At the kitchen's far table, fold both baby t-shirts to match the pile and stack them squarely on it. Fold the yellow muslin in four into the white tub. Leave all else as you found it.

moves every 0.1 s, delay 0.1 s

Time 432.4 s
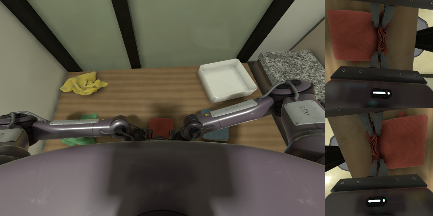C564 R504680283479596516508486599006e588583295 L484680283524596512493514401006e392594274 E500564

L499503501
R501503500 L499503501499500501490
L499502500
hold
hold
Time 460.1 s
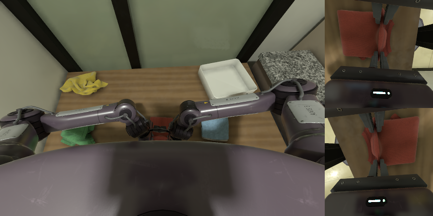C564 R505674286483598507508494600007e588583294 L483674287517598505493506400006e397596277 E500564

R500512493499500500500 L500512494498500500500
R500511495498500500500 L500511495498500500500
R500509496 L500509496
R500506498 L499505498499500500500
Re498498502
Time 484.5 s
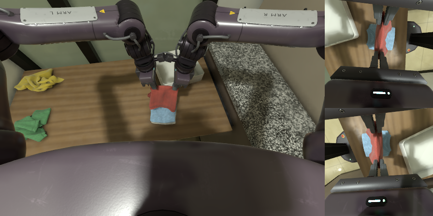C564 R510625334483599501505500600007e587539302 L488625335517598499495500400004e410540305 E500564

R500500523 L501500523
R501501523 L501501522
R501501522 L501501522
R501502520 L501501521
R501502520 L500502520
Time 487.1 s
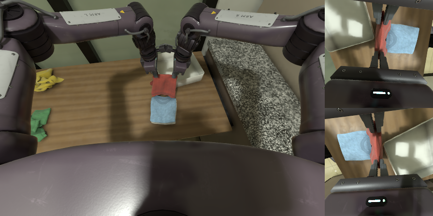C564 R512636359483598505505496600007e576545307 L489636360517598503495503400004e424545310 E500564

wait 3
R499501495501499500500 L500501495501500500500
R499502492502499500500 L500502492502500500500
R500503490503500500500 L499503490503500500500
R500503489503500500500e506499498 L499503489503500500500
R500503489503500500500 L500503489503501499500
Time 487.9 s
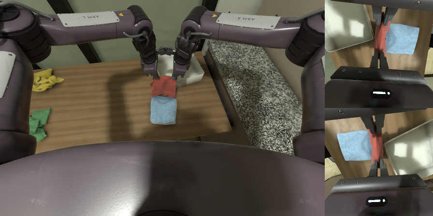C564 R511637356483598507505494600007e578546307 L489637357517598505495506400004e422545309 E500564

R500503490503500500500 L499503489503501499500
R500504489503500500500 L499504488504500500500
R499504488504500500500 L499504488504500500500
R499503487504500500500 L500503487504500500500
R500503486504500500500 L500503486504500500500
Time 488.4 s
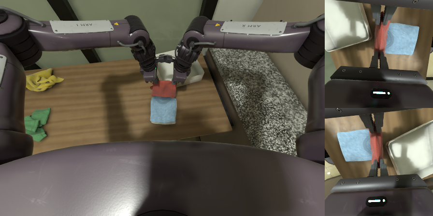C564 R511639351483598513504487599007e583546305 L489639352518598512495513401004e416546308 E500564

R500504485504500500500 L499503485504500500500
R499504485505500500500 L499503485504500500500
R499503485505500500500 L499503485505500499500
R500502485504500499500 L499503485505500499500
R499503484504500499500 L499503485505500500500e496500499
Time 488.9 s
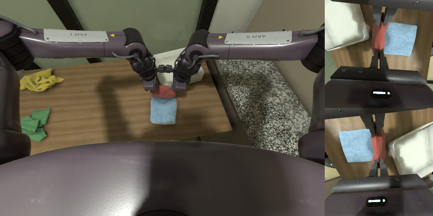C564 R511642343483596522504478598006e587547303 L489642343519596521495522403004e410548305 E500564

R499504484505500500500 L499504485505500500500
R500504485505500500500 L499504485505500500500
R500505485505500500500 L499505484505500500500
R499506485506500500500 L499506485505500500500
R499506485506500500500 L499507485506500499500
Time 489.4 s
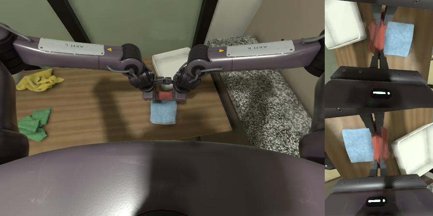C564 R510645335484594531504469595006e589550302 L488645336519594530495531405004e407550304 E500564

R499507485506500500500e499504500 L499507485506500499500
R499508485506500499500 L499507486506500500500
R499508486506500499500 L499508486506500500500
R500509486505500500500 L500509487506500500500
R500510487505500500500 L500510487506500500500
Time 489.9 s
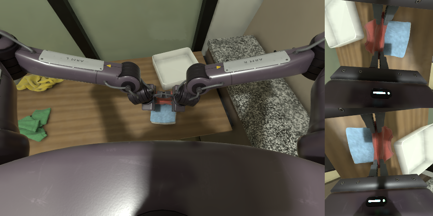C564 R510649327484590541504459591006e589553302 L488649328519590540496541409004e406554304 E500564

R500509488506500500500 L500509487505500500500e502506501
R499509488506500500500 L499509488505500500500
R499509488506500500500 L500509489506500499500
R499510489505500499500 L499510489506500499500
R499510490505500500500 L499510490505500500500
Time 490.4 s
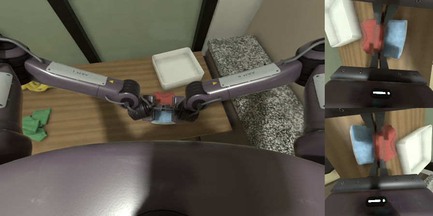C564 R510654322484585550504450587006e588558303 L488654323520585548496550413004e407558304 E500564

R500510491505500500500e494505502 L500510491505500500500
R500510491505500500500e491503504 L500510491505500500500
R499510492505500500500 L500510492505501500500
R500509493505500500500 L500509492505501499500
R500509493504500500500 L500509493504500499500
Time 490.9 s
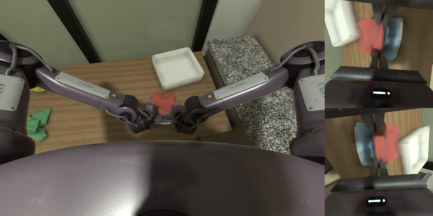C564 R509661317485580558504441581006e582562305 L487661318520580557496558419004e410561305 E500564

R500509493503500500500 L500509494503500500500
R500509494503500500500 L499509494503500500500
R500508495 L499508494503500500500
R500507495502500499500 L500507495502500500500
R500507495502500499500 L500507496502500500500
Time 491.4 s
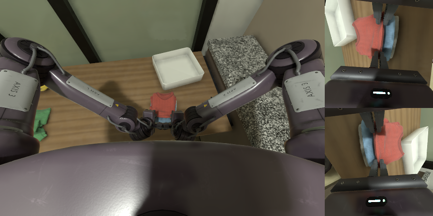C564 R509666314485577563504437578006e576564307 L487666315521576561496563423004e417562307 E500564

L500504497
L500501498
R500500499
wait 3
L500500500
hold
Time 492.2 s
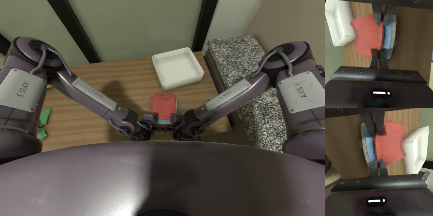C564 R509668313486576564503436577006e575564307 L487668314521575562496564423004e419562308 E500564

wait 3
R500500499
hold
R500500498501500500500 L500500498
R499501498 L499500497
R499501497501500500500 L499501496501500500500
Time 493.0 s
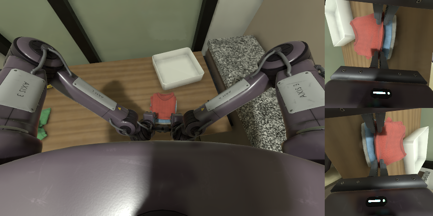C564 R509668313486575564503436576006e574565307 L487668314521576562496564423004e419562308 E500564

R499501496 L499501496
R499501495501500500500 L499501496501499500500
R499502496502500500500 L500502495501499500500
R499502496 L500503495501500500500
R500502496501500500500 L499502496502500500500
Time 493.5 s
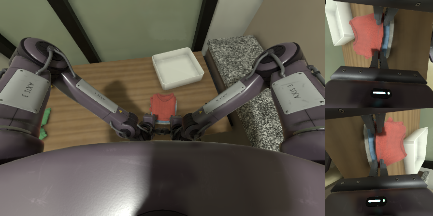C564 R509669312486574566504434575006e571566308 L487669312520574564497566425004e422563309 E500564

R500502496501500500500 L500502496e499505499
R500502496501500500500 L500502496e489510495
Le489508495
hold
R500500498
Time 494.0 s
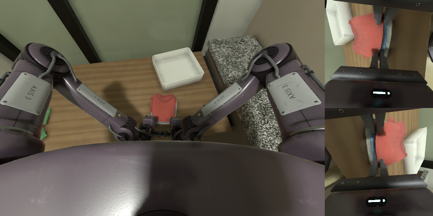C564 R509670311486573567504433574007e569567308 L487670312520573565497567426004e421566308 E500564

hold
hold
R500500499500500500503 L500500499500500500510
R500499500500500500507 L500499499500500500509
hold
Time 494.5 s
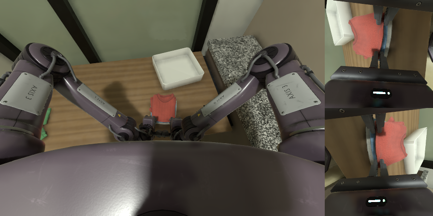C564 R509670310486573567504432574007e569567308 L487670312520573565497567426004e421566308 E500564

R500499500500500500505 L500499500500500500513
hold
R500498500
L500499500
R500499500
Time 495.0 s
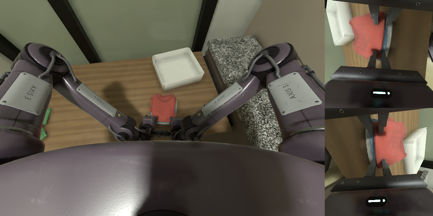C564 R509670311486573567503433574018e569566308 L487670312520573565497567426015e420566308 E500564

hold
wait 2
R500498493 L499498493e494505497
R500497487 L499497486500501500500e486514492
R499495483498500500500 L498495483499501500500e483513491
R499492482496500500500 L498492483497500500500e485506493
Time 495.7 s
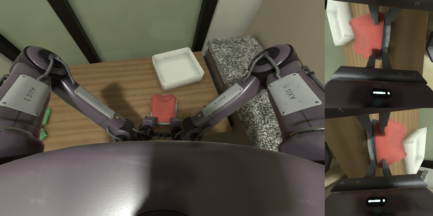C564 R509669308486573567503433574018e570567307 L487669309521573565496567426017e417568306 E500564

R499489483495500501500 L500489484495500500500e476505488
R500487486493500501500 L501487486493500500500
R499485490492500500500 L501485490492500500500
R499484494492500500500 L500484493492500500500
R499485496493500501500 L499485495493500500500e466529456
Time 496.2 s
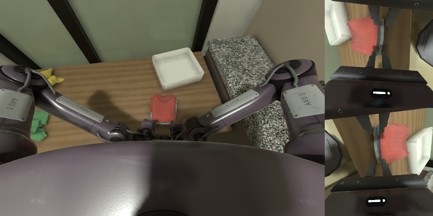C564 R508662300485581557504443582018e590577296 L487662301520581555496557418017e396578290 E500564

R499485496493500501500e524533463 L500486497493500500500e480530461
R497485497493500501500e512539462 L503486498493501500500e494534466
R500486499494500500500e502540463 L500486499494500501500e504536470
R502488500495500500500e493534473 L498488499495500501500e512532480
R502489499496500500500e487526484 L497490500496500501500e516525489
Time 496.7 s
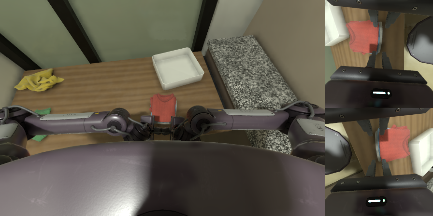C564 R508655299484588545504455589018e595597277 L486654300520588544495545411017e393595273 E500564

R501493500e489515492 L498493501497500501500e512515496
hold
R500500500500500500500
hold
R500499499
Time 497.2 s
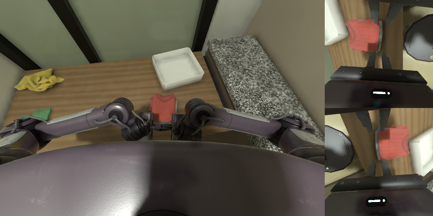C564 R508652299484589542504458591018e594600274 L486652300520589540495542409017e396599272 E500564

hold
hold
R499499499e496493510
Re496484521
Re498479524
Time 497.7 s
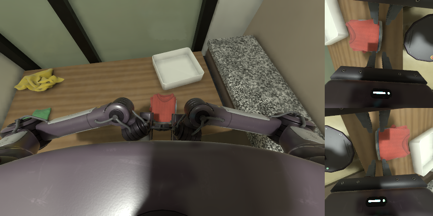C564 R508652299484589543504458590018e593597279 L486652300519589540495542409017e396599272 E500564

Re498478523
Re496476523
Re495475522
Re494474521
Re493474520
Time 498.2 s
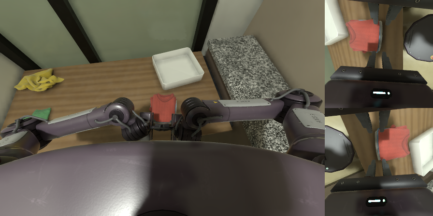C564 R508652299484589543504457590018e592587289 L486652300520589540495542409017e396599272 E500564

Re490473520
Re489473519
R500499499500500500508e487471518 L501499499500500500508
R501497499498500500500e490476514 L501497498499500500500e503496508
R502495498496500499500e497483507 L500494498497499500500e508490522
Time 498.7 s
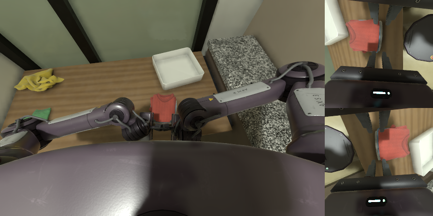C564 R508652299484589543504458590018e586573300 L486652300520590540495542409017e397600272 E500564

R502493498495500499500e501488503 L501491498495499500500e510474539
R503491499494500499500e504488501 L498490499494499501500e508457548
R506488499492499499500e509486499 L493488500491499503500e506451543
R508485500490499498500e513482497 L490485500488498503500e504455531
R510483501488499498500e515475497 L490481500487498503500e499460520
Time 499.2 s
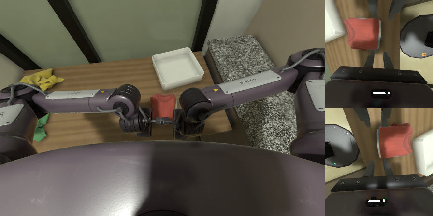C564 R510647299486594531503469595026e587564302 L484647300517594529496530405025e400583291 E500564

R513481502487499498500e516471495 L488480500486498503500e495464512
R515479503486499498500e517470492 L485479502485498503500e492466506
R516479504486500498500e515470491 L483478505485497503500e490468502
R518479506488500497500e514474491 L482478508489496503500e492465501
R520479508491499497500e510475491 L480479510493494504500e491465500
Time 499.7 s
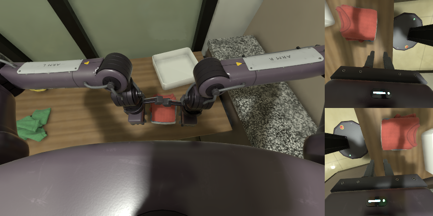C564 R520635302490599505501496600026e597546298 L475634303510599503501503400025e396559297 E500564

R522479512495500496500e508469491 L477480515497493504500e491466496
R525480515498500495500e505466490 L474482520499493504500e490467494
R525481516500500495500e504468489 L473484523499494504500e491468492
R524483517500500496500e505478489 L473485523500494504500e493471492
R523485517500500496500e506487491 L475486522500495503500e496473492
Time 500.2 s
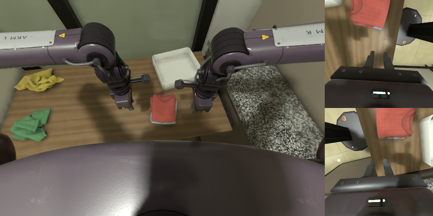C564 R533625310497600500501500600026e601530291 L461625314502600501514500401025e391541293 E500564

R520488513500500497500e503488493 L480489518500496502500e499477493
R511494506 L489494510
R503498501
L500500498500500501500
hold
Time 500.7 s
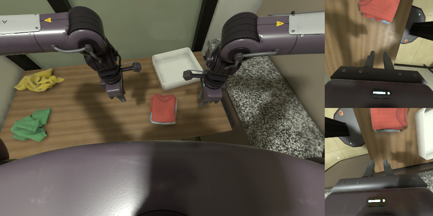C564 R538622314500600500501500600026e602527289 L456622319501600500517500402025e390535291 E500564

hold
B500501501
B501507504
B503518510
R497499499500500499500 B505529516
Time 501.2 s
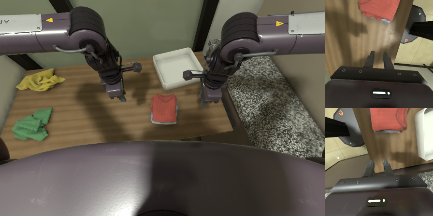C564 R537622314499600500501500600026e600527289 L455622319499600500517501402025e388535292 E500564

B506539521
B507547526
B507554529
B507557532
B508559533
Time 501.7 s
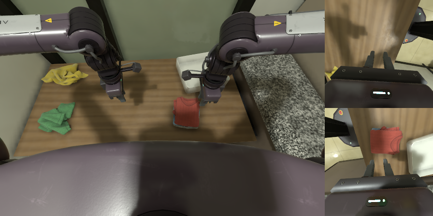C564 R538622314501600500501500600026e602527289 L455622319500600500517500402025e390535291 E500564

B508558532
B507556531
B507550528
B507544525
B505536520
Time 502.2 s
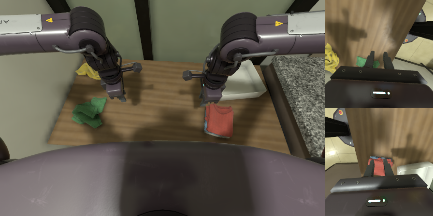C564 R538622314501600500501500600026e603527289 L456622319500600500517500402025e392535291 E500564

B503526515
B502515509
hold
hold
hold
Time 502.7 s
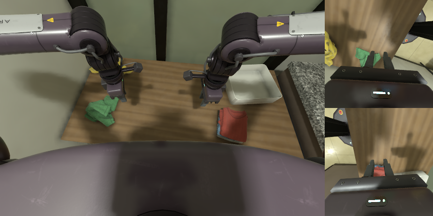C564 R539622314501600500501500600026e604527289 L457622319500600500517500402025e392535292 E500564

hold
hold
hold
hold
hold
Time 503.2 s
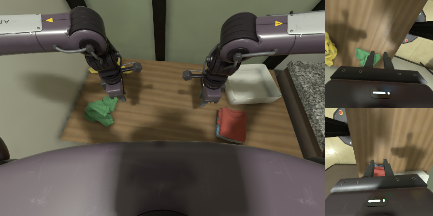C564 R538622314501600500501500600026e602527289 L456622319500600500517500402025e391535291 E500564

hold
L492506498500498500500e497497496
L483513497500496500500e491497491
L477516496500495500500e490496489
L476519496500495500500e490499489
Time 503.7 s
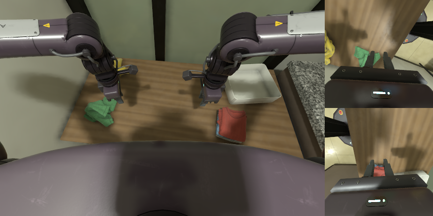C564 R538622314500600500501500600026e602527289 L449627318500600500522500402025e387534288 E500564

L475522496500495500500
L475525495500494500500
L476527495500493500500
L477529494500493500500
L479530494501494501500
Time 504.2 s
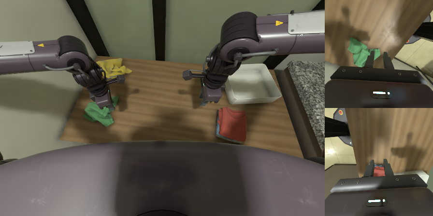C564 R538622314501600500501500600026e602527289 L437640317500600500532500405025e381538282 E500564

L481530494502494501500e492521491
L483531494502495501500e492522491
L485531495503496501500
L488529496503496501500
L490528495503496501500
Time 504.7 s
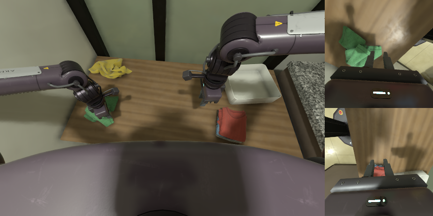C564 R538622314501600500501500600026e602527289 L427659314498600503542504409025e377550276 E500564

L492525495503497501500
L493521496502498501500
L497512497
hold
hold
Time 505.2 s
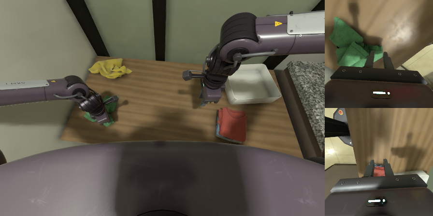C564 R538622314501600500501500600026e602527289 L424669313497600506545507411025e376554276 E500564

hold
hold
L500511500500497500500
L501523500501495500500
L501527499501496500500
L501524499500498500500e506516506
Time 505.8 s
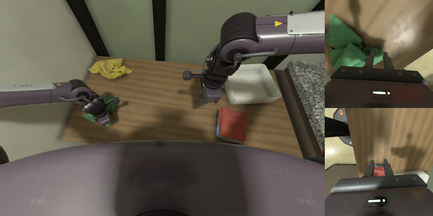C564 R538622314501600500501500600026e602527289 L424677313496600506550507414025e378558278 E500564

L501514499
hold
L500499499501500500497
hold
hold
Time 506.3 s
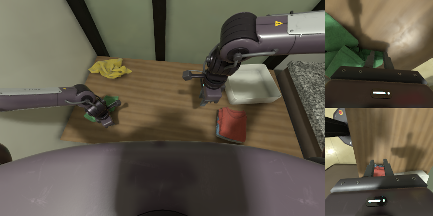C564 R538622314501600500501500600026e602527289 L424681313497600507550507414025e379561279 E500564

hold
hold
hold
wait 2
L501501500
L501502500
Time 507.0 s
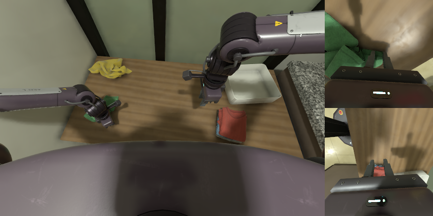C564 R538622314501600500501500600026e602527289 L424681313497600507550507414022e379561279 E500564

L500503499
L500503499
L500503499
hold
hold
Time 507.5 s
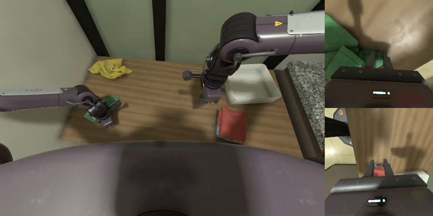C564 R538622314501600500501500600026e602527290 L424682313497600507550508414022e379561279 E500564

hold
L500502499
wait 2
L500502499500500500494
hold
L499502500500500500490
L499502501
L499502501500500500490
L499502501
L499502500499500500493
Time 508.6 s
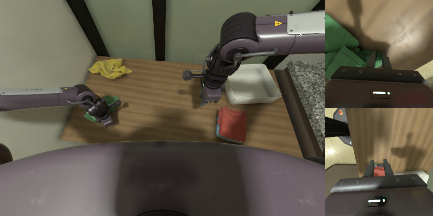C564 R538622314501600500501500600026e602527290 L424682314496600507550508414013e379561279 E500564

L499502500500500500494
L499502500500500500494
hold
L499501500
hold
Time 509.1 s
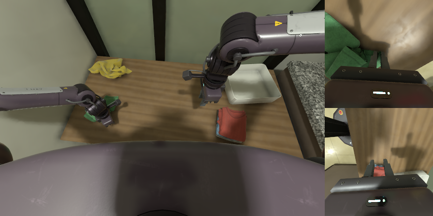C564 R538622314501600500501500600026e602527290 L423681315496600506550507414005e379561280 E500564

L500502498
hold
hold
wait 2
R500500500500501502504 L501494499
R499500500500501503500 L502487499499501500500
